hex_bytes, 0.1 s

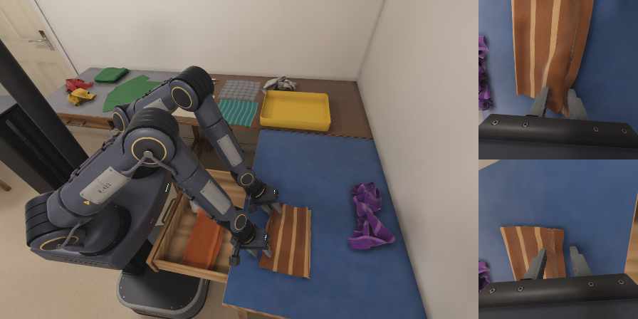R 40 766 299, 40 91 -9, -89 41 20, 40. L 98 765 458, 51 85 -11, -83 52 18, 32. Base. Camera 1589, -3 72 69, 100 5 0

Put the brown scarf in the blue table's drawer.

7FA80981B7528117F9A917E281482475180D7F4B46800800800
